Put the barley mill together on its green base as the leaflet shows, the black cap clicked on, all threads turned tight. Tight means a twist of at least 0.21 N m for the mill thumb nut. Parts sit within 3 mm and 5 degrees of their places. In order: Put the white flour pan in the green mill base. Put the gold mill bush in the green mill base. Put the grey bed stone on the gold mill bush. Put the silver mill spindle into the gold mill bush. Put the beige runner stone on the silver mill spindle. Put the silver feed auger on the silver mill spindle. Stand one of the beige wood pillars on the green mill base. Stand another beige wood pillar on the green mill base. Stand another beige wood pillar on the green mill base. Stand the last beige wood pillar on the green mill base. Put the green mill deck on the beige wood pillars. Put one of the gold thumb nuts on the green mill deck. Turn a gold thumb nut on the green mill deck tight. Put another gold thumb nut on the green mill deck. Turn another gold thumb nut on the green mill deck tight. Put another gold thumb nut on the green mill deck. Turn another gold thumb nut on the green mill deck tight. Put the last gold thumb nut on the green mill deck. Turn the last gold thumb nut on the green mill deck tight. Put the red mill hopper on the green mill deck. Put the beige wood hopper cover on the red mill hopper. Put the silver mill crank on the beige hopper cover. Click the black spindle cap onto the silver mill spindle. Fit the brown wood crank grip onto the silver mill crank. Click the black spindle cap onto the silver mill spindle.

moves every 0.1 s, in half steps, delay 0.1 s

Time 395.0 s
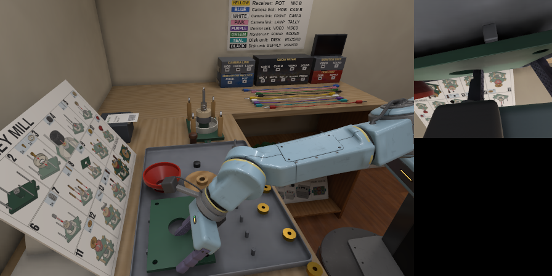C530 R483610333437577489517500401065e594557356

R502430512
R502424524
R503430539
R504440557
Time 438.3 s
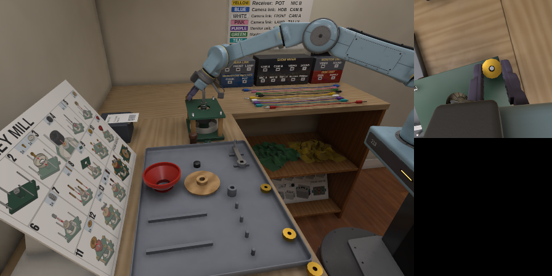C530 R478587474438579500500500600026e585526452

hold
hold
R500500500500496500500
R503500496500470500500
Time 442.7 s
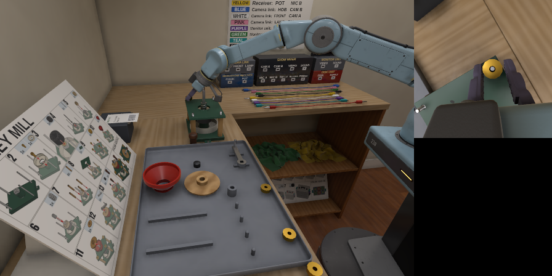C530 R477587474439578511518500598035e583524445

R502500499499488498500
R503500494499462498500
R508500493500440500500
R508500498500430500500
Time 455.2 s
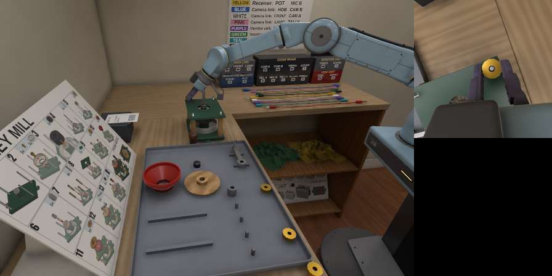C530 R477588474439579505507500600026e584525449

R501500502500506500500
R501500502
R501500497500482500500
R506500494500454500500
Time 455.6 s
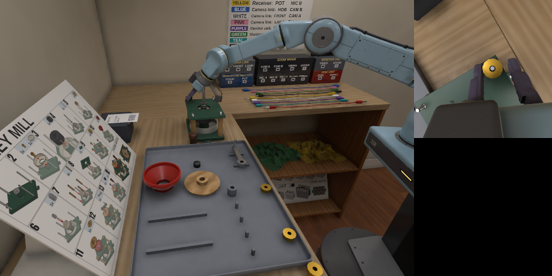C530 R477588474439579511518500598036e583524445

R509502495500436500500
R508500498500430500500
R506498503500442500488
R505498504498468501500
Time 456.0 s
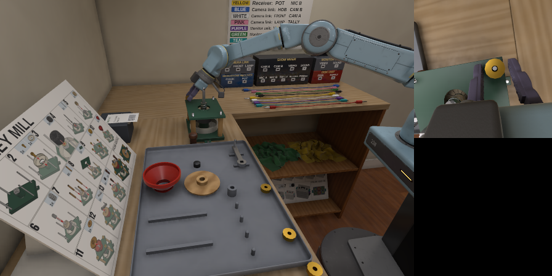C530 R478588472440579486476500597036e586530458

hold
R500500500
R500500500500500500494
hold
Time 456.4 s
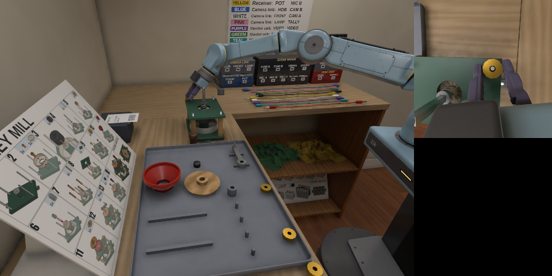C530 R479587473443579477463500593027e585536460

R499500498500510500500
R495502498500538500500
R493502499500560500500
R492502502500568500500
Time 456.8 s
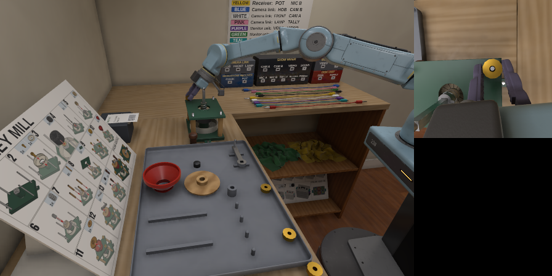C530 R478587473440578484475500597027e586532459

R492502502499562498500
R496500502500540500500
R498500501
hold
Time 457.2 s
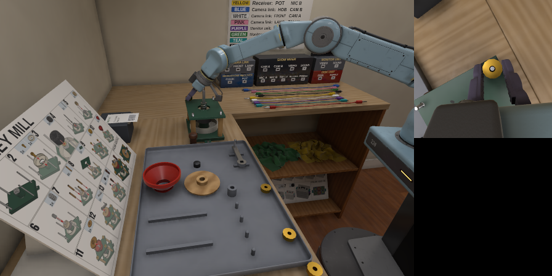C530 R477588474439579510517500599027e583524446

hold
R500500500500500500510
R500500500500500500509
hold
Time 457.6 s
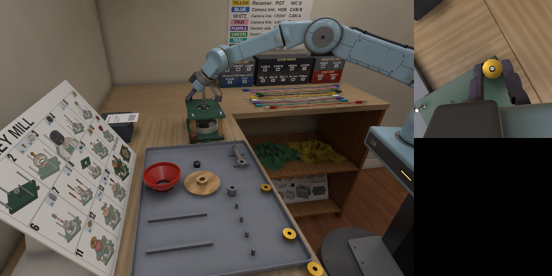C530 R477588474439579511518500598027e583524446

hold
R502502499500486500500
R506502494499458498500
R509500495499436498500
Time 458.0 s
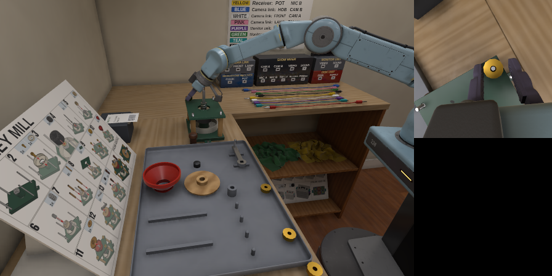C530 R477588473439579508514500599036e583524447

R508498498500430500500
R505498502499440503488
R505500504498464501500
hold
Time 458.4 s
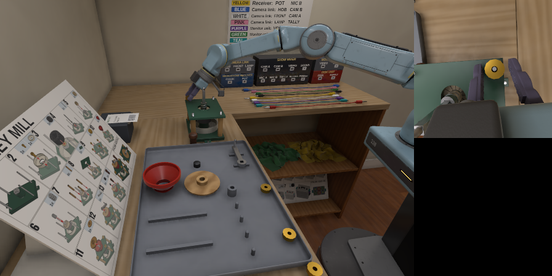C530 R479587473442579480468500595036e586534460

hold
R499498498500510500494
R495498498500536500500e503450476
R493500499500558500500
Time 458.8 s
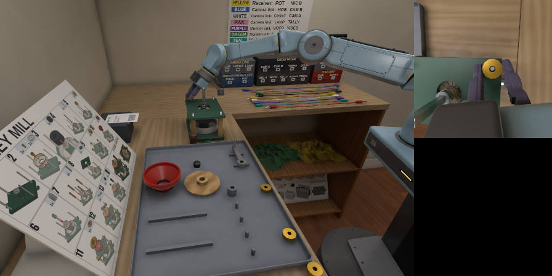C530 R479588473442579478465500594027e585535460

R492500502500568500500
R495500503500566500510
R498498501500542500500
R500498500500518500500
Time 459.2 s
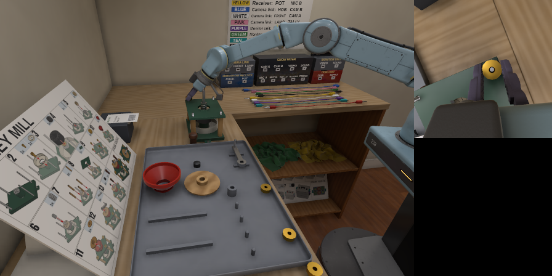C530 R477588474439579506510500599026e583525448

R499498503500504500500
R500500500500496500500
R504502495500472500500
R508502493500446500500
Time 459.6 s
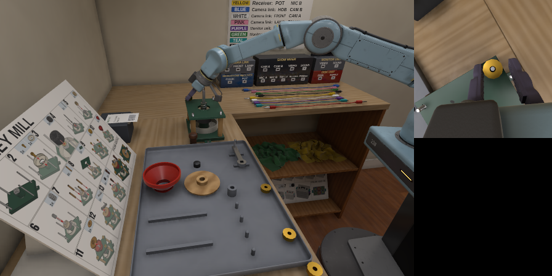C530 R477587474439579510517500599036e583524445

R507500496500434500500
R507498501500432500487
R506498503500448500500
R505500504498476501500
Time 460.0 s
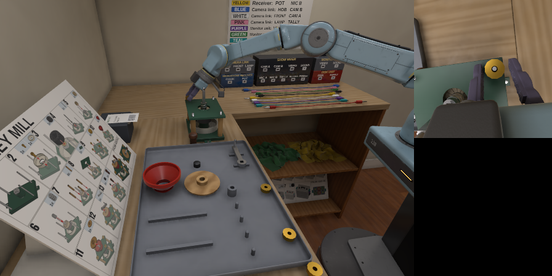C530 R478587472441579483473500596036e585532458

hold
hold
hold
R499500498500500500494
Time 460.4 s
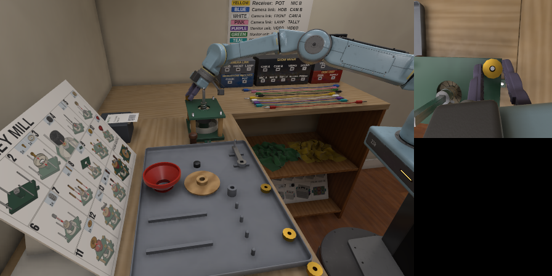C530 R479587473443579477463500593027e585536460

R497500499500518500500
R493502499500546500500
R491502500500564500500
R492502502500568500500
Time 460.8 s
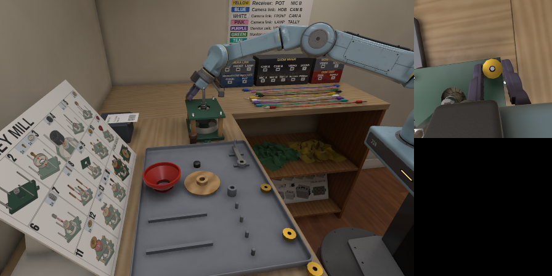C530 R478587473439578490484500599027e586531458

R494500501500558500510
R496500502500532500509
hold
hold
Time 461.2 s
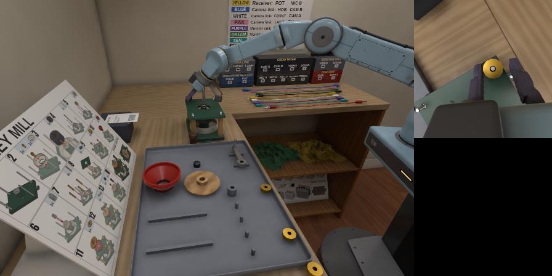C530 R477588474439579511518500598036e583524446

R502500499500490500500
R504502495500462500500
R508500493500440500500
R508500498500432500500
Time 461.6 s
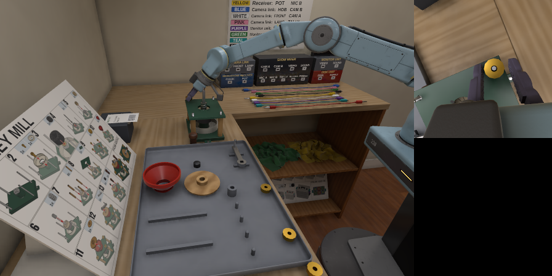C530 R478588473438579500500500600036e584525450

R507498501500434500488
R505500504500458500500
hold
hold
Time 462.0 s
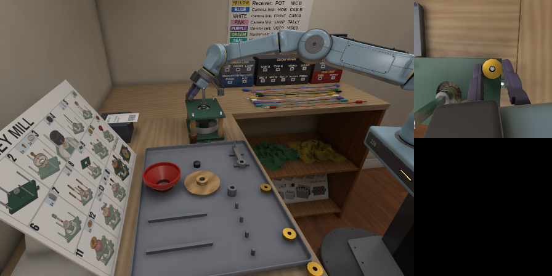C530 R479588473443579477463500593027e585536460

R501498497498500501495
hold
R501498497500504500500
R496498497500528500500
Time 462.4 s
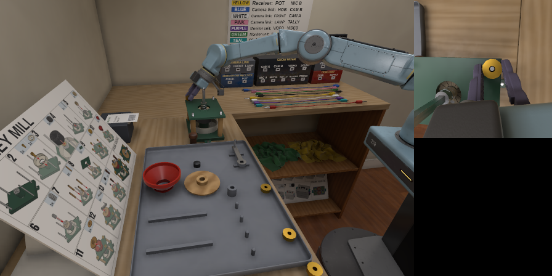C530 R479588473442578477464500593026e585536461

R493500499500556500500
R494500501500568500500
R494500501500566500510
R496498500500548500500
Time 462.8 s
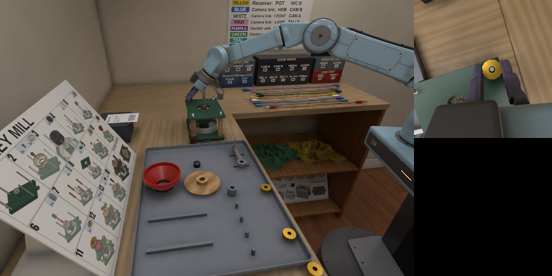C530 R477588474438578501502500600026e585527454

R500498500500522500500
hold
hold
R501502497500478500500
